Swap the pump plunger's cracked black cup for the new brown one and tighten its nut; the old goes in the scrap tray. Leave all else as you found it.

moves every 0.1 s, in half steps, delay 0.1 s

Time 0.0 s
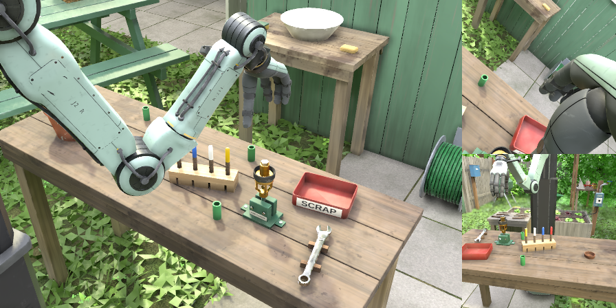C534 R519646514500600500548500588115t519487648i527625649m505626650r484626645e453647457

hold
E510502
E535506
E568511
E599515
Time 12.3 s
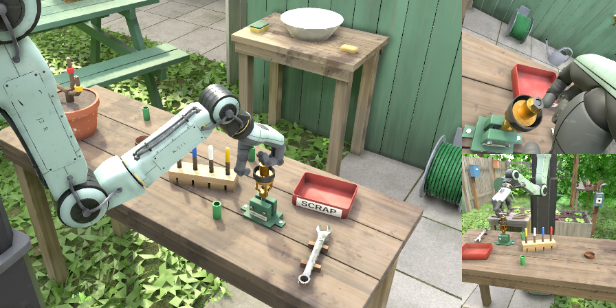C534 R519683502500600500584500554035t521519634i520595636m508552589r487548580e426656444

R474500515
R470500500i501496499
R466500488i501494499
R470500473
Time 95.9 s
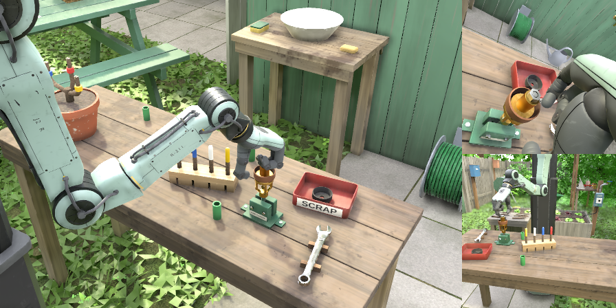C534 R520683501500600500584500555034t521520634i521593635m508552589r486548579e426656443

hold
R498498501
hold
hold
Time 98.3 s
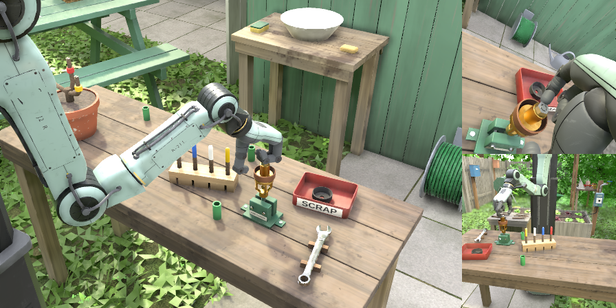C534 R518683502501600500583500556037t521519634i521599636m508552589r486548579e425656443

R457500492i498497499
R448500514i500496499
R471500537
R501502552i500498499
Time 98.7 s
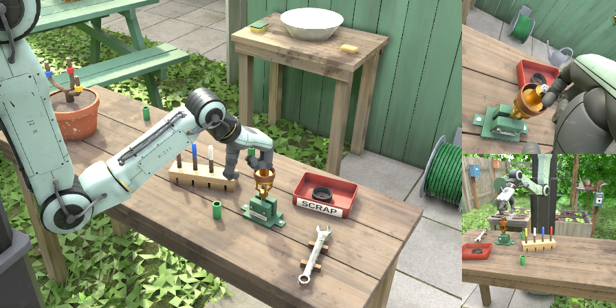C534 R510683499500600500584499554035t521520634i520595636m508552589r486548579e418657439

R525500536
R534500512
R533500498
R528498491
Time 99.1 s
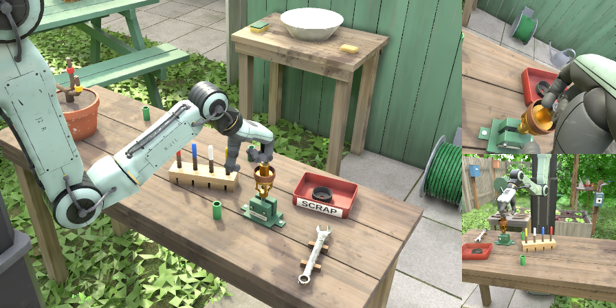C534 R514683507500600500584500555033t521520634i521592635m508552589r486548579e423656443

R527498482
R524498472i497505502
R520498460i497506502
R514500452i495507502
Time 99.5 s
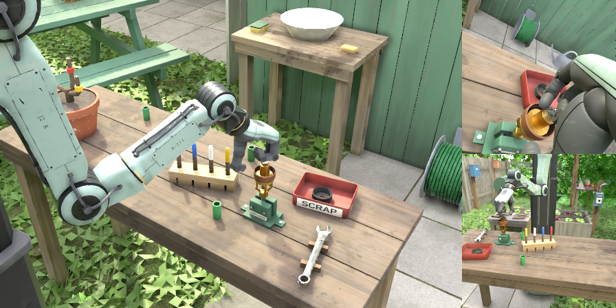C534 R516683507499600500582500557032t521520634i525589634m508552589r486548579e426656444

R498502454i495500500
R474502472i498497499
R454500495i500497499
R446500515i500497499
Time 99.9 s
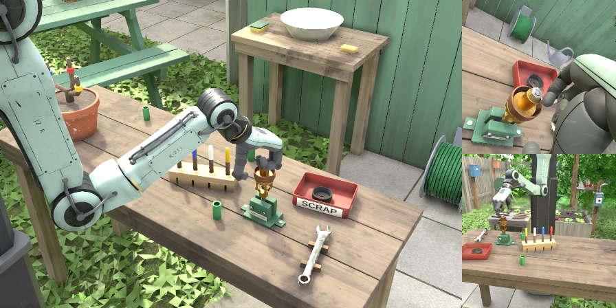C534 R516683498500600500584500555035t521520634i520596636m508552589r486548579e422656441

R471502537
R502502549i500499500
R525500534
R534500512
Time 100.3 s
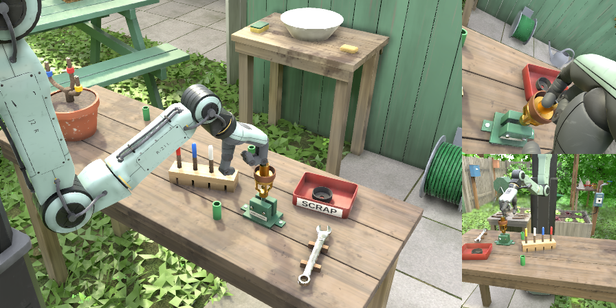C534 R510683505500600500584500554034t521520634i521593635m508552589r486548579e420657441

R532498499
R528498491
R527498482
R525498474i497505501
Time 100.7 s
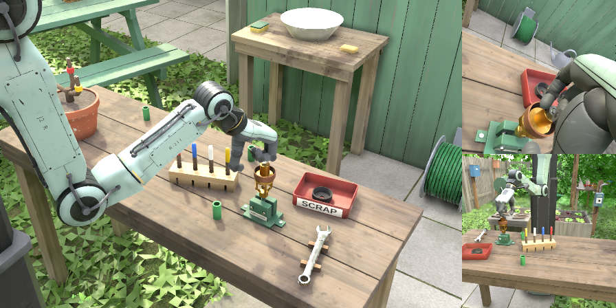C534 R515683507499600500583501556032t521520634i523589635m508552589r486548579e425656444

R521498462i497507501
R516498451i495508501
R517500442i494508501
R525500444i491504500
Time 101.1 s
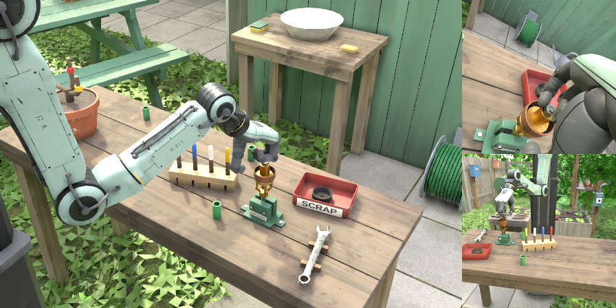C534 R515683505499600501581500558034t521519634i527593635m508552589r486548579e424656443

R549502486
R559506536i490489498
R530502550i499494499
R500500530i500496500
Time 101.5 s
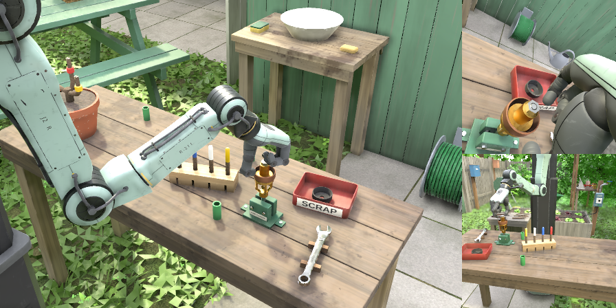C534 R524683504500600500583500556036t521520634i520597636m508552589r486548579e430655446

R491498512i500497500
R496496501
R496498498
R470502507
